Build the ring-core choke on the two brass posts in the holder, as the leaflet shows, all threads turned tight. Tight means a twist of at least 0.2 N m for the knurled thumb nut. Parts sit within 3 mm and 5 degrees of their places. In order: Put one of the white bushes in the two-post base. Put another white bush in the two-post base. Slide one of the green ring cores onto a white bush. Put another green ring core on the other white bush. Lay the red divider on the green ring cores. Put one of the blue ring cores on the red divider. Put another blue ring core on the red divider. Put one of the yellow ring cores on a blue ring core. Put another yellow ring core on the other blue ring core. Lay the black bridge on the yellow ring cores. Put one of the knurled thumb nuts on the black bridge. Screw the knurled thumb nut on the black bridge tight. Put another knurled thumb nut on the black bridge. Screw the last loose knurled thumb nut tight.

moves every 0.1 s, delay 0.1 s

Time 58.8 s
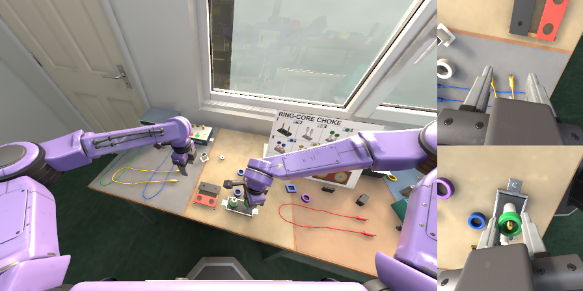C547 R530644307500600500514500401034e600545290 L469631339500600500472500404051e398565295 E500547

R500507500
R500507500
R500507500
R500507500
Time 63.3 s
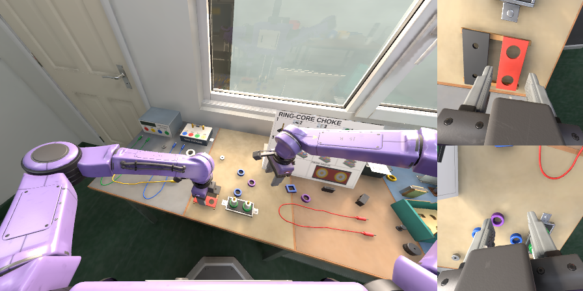C547 R557632330499600500514500401051e614545277 L487649316500600500472500404051e407571302 E500547

R528497522
R516498513
R507499506
hold
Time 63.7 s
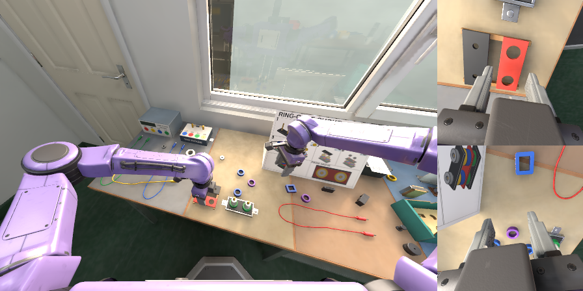C547 R568631338500600500514500401051e616546276 L487649316500600500472500404051e407571302 E500547

hold
hold
L500510499
L499520499
L499527499
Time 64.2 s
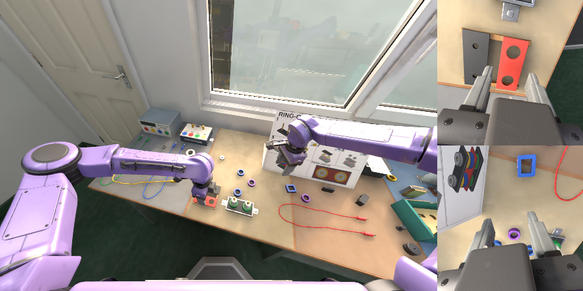C547 R569631339500600500514500401051e616546276 L487650316500600500472500404051e407571302 E500547

Re500501500 L500526500e503517501
L500519500
hold
L500504500
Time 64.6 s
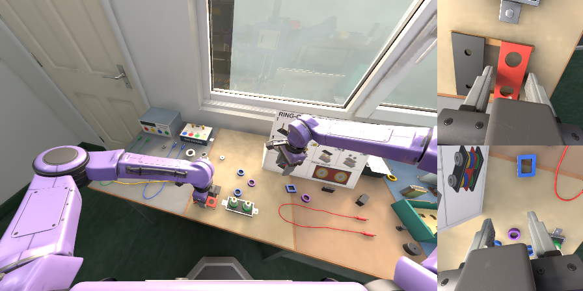C547 R569630339500600500514500401051e616546276 L486658316500600500472500404051e408576302 E500547

L500501500500500500494
hold
hold
L500500500500500500494
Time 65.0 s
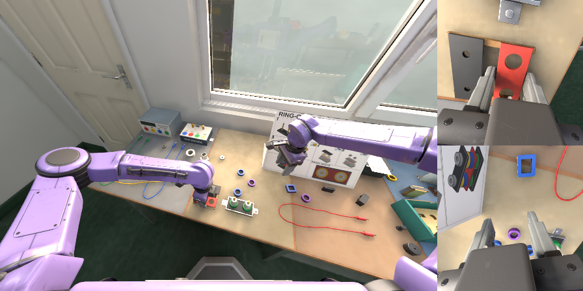C547 R569630339500600500514500401051e616546276 L486659316500600500472500404045e408576302 E500547

hold
L500500500500500500494
hold
hold
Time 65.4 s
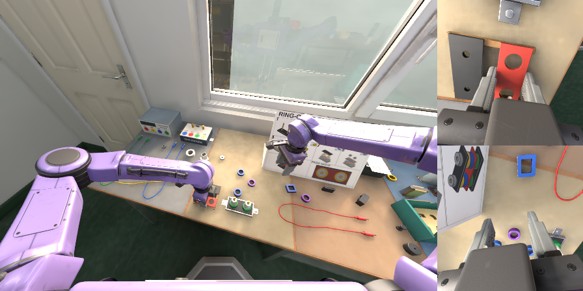C547 R569630339500600500514500401051e616546276 L486659316500600499472500404039e408576302 E500547

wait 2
R490502503 L500490500
R479505507 L500478500
R464509511 L503461500e499478499
R453512515 L507450498e501473499
R444514518 L520447496500500500500e512469503
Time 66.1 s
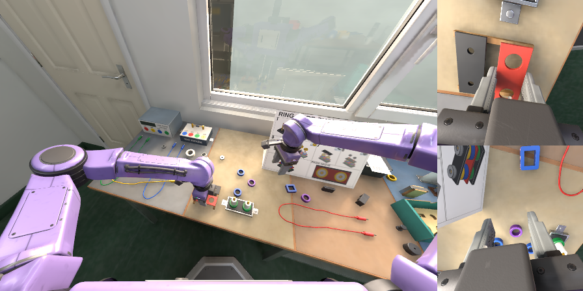C547 R564632341500600500514500401051e612546280 L487653316500600500472500404039e408573302 E500547

R439517519 L534452494e526471508
R437519519 L549464491e542477513
R439523519 L559478489e553485515
R446530517 L565490488e560492514
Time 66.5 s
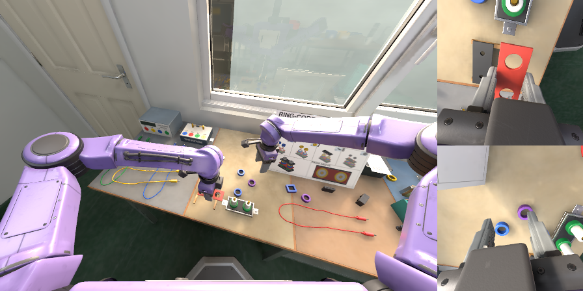C547 R546636347501600500514500401051e599547292 L495638315500600500473500404039e414564304 E500547

R456536513 L566499487e563499511
R471536508 L560509489e558507508
R485532504 L550519490e550513505
R494521502 L533525494e534516503
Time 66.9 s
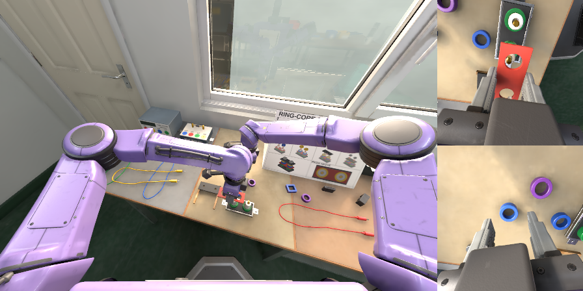C547 R531646351501600500514499401051e586554301 L515636311499600499472499404039e434562308 E500547

L517527496e519516502
L506519499e506514502
R500501500 L501511500e502508501
hold
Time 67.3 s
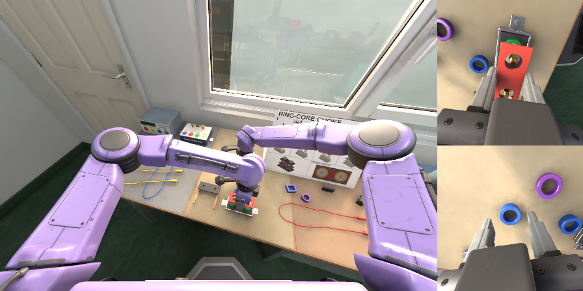C547 R529652352500600500514500401051e584557303 L523643309500600500472500404039e442567309 E500547

hold
hold
hold
hold
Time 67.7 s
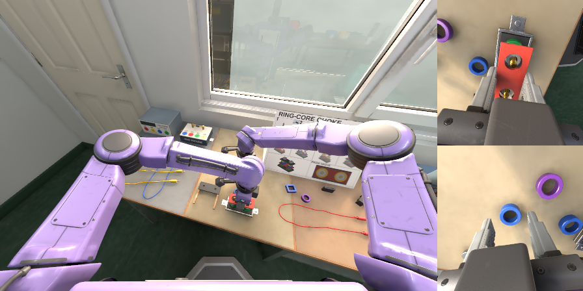C547 R529652352500600500514500401051e585557303 L524645309500600500472500404039e442568309 E500547

L500501500
L500502500
L500504500
L500505500
L500507500
L500507500
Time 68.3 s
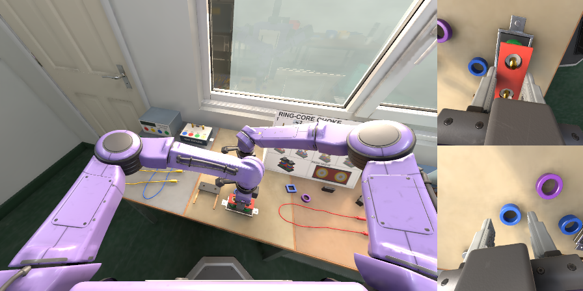C547 R529652352500600500514500401051e585557303 L524646309500600500472500404039e442568309 E500547

L500507500
L500507500
L499507500
L499507500
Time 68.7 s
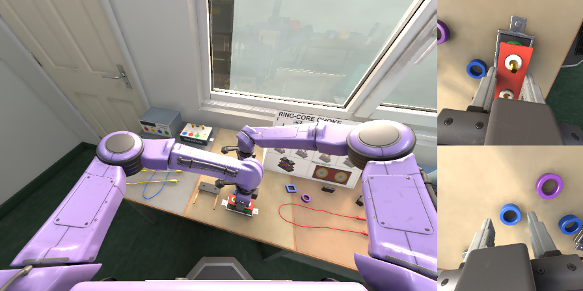C547 R529652352500600500514500401051e585557303 L524648309500600500472500404039e443570309 E500547

L500507500
L500507500
L500507500
L500507500
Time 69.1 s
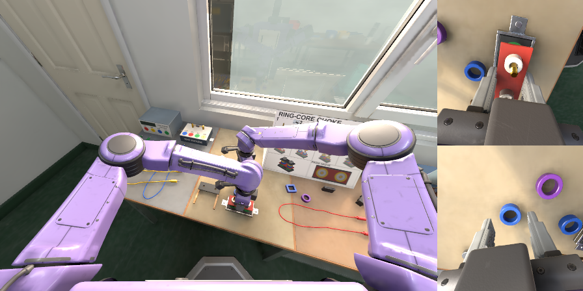C547 R529652352500600500514500401051e585557303 L524650309500600500472500404039e443571309 E500547

L500507500e500507500
L500507500e500507501
L500507499e501506500
L500506500e501506501
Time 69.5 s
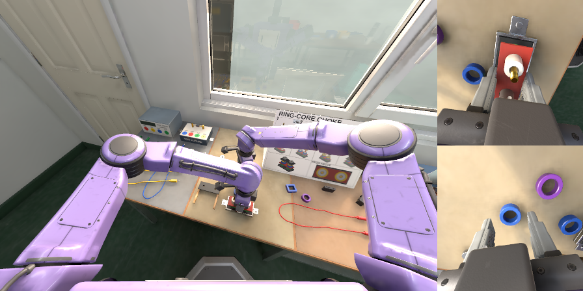C547 R529651352500600500514500401051e585557302 L524652309500600500472500404039e443572309 E500547

Le501504500
L500500500
hold
hold
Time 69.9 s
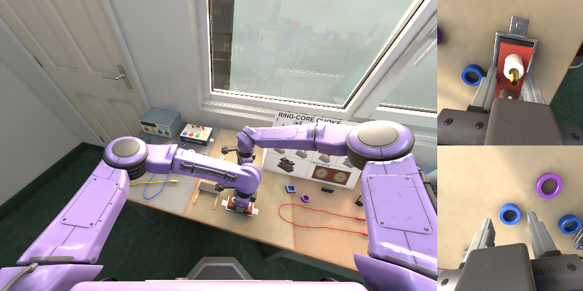C547 R529653352500600500514500401051e585557303 L524654310500600500472500404039e444574309 E500547

hold
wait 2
R500507500
R500515500
R500521500
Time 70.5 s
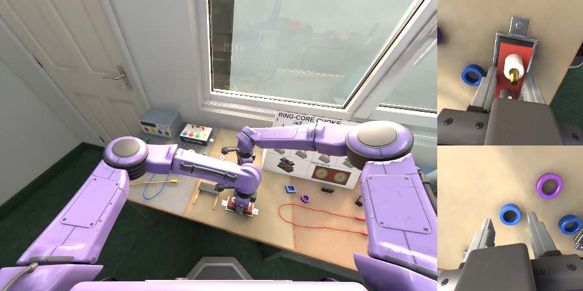C547 R529653352500600500514500401051e585558303 L524654310500600500472500404039e443574309 E500547

R500521500
R500515500
hold
hold
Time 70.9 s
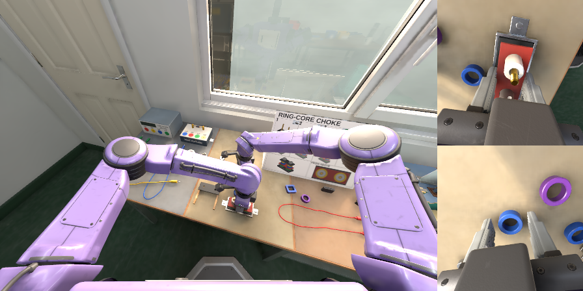C547 R529660352500600500514500401051e583561304 L524654309500600500472500404039e443574309 E500547

R500501500500500500460
R500500500500500500460
R500500500500500500463
hold
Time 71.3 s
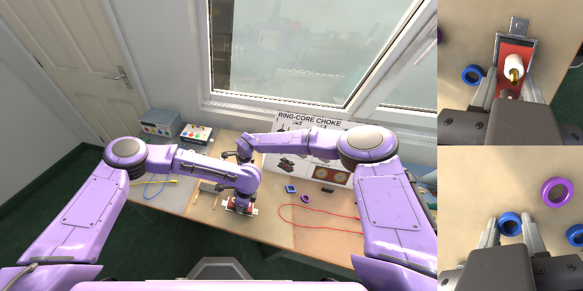C547 R529660352500600500514500401035e583562304 L524654310500600500472500404039e443574309 E500547

hold
hold
L500500500500500500510
hold
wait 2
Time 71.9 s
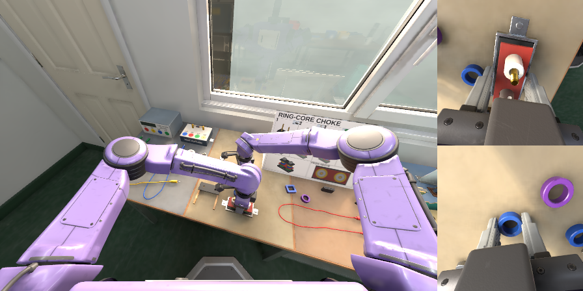C547 R529660352500600500514500401035e583562304 L524654310500600500472500404049e443574309 E500547

L500493499
L500482499
L498467501500498500500
L496453503500495500500e491472498
L486451508500486500500e482469497
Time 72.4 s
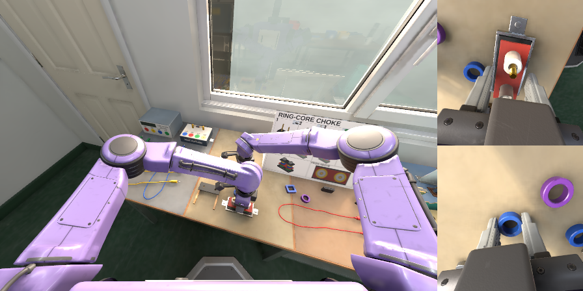C547 R529660352500600500514500401035e583562304 L524650309500600500473500404049e443571309 E500547

L471460515500473500500e470469495
R500494500 L455474523500461500500e459472493
R499482500 L444484529500456500500e451477490
R499466498 L438490532499453500500e448481487
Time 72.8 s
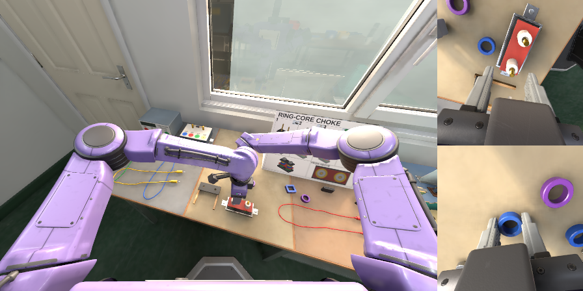C547 R529660352500600500514500401035e583562304 L516637313501600500496500400049e434561308 E500547

R499449495 L436492534499451500500e450485485
R501442484 L435493534499448501503e452485482
R501444468 L435494534500447501500e454486480
R502456451 L435494533500447501500e459488479
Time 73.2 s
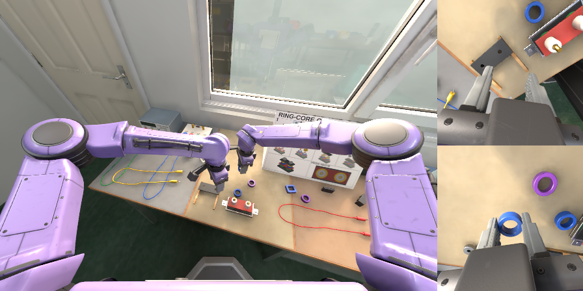C547 R529647350500600501514501401035e586554301 L497634324501600500548499412052e418556303 E500547

R502471437 L437494532500449501500e463490479
R502485429 L444495529500455500500e470491481
R502494425 L455496524500463500500e478493485
R502503426 L469497517500474500500e486496490
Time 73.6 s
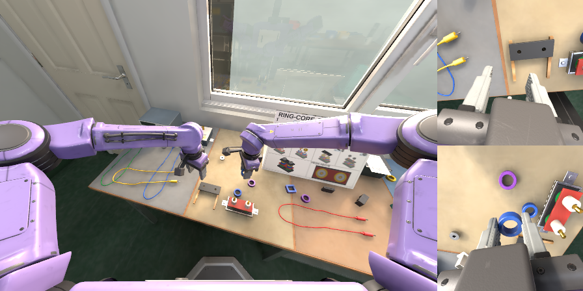C547 R530635333500600501514501401035e595544293 L477632335501600500587500451052e406552297 E500547

R503511431 Le493499495
R503519444 L492499504
R502525465
R500524483
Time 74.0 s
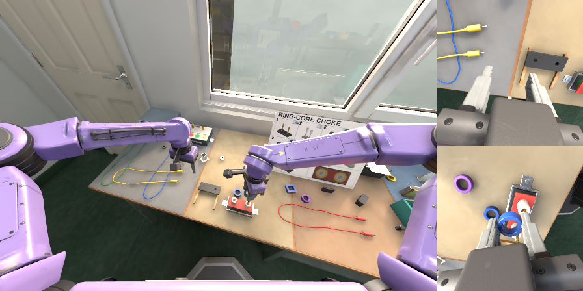C547 R530638312500600501514501401035e600542288 L469631339501600500596499472052e402551294 E500547

R500517494
hold
hold
hold
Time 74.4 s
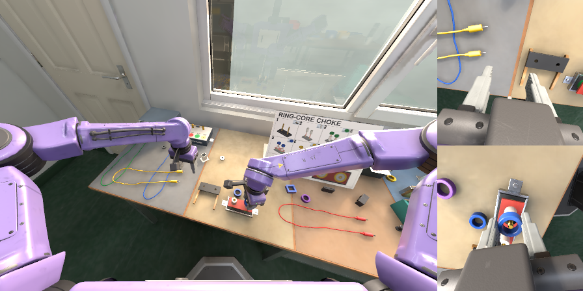C547 R531644307500600500514500401035e600544290 L469631339501600500596499472052e402551294 E500547

hold
hold
R499501500
R499503500
R499505500
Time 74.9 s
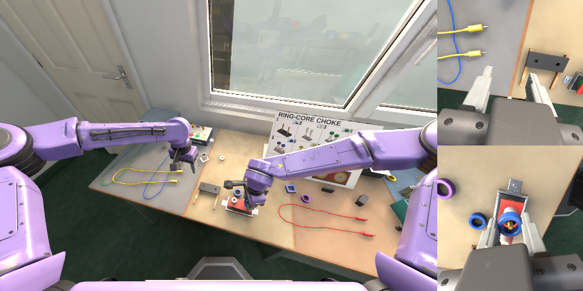C547 R531644307500600500514500401035e599544290 L469631339501600500596500472052e402551294 E500547

R500506500
R500506500
R500506500
R500506500
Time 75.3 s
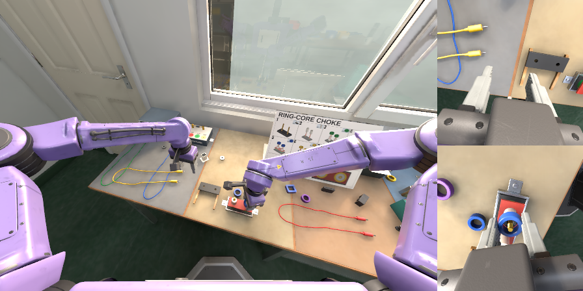C547 R530646307500600500514500401035e599545291 L469631339500600500596500472052e402551294 E500547

R500507500
R500507500
R500507500
R500506500
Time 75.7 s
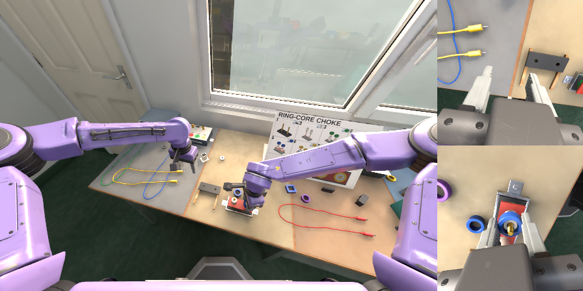C547 R530648308500600500514500401035e598546292 L469631339500600500596500472052e402551294 E500547

R500506500
R500506500
R500506500
R500506500
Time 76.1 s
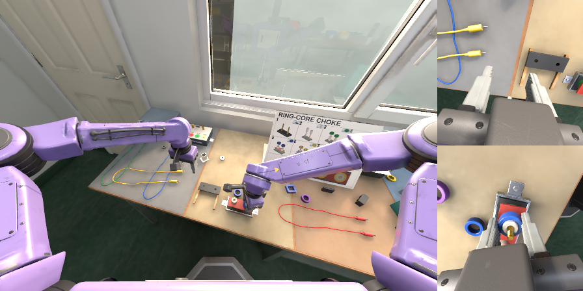C547 R530650308500600500514500401035e598547293 L469631339501600500596500472052e402551294 E500547

R500506500
R500505500
R500500500
hold
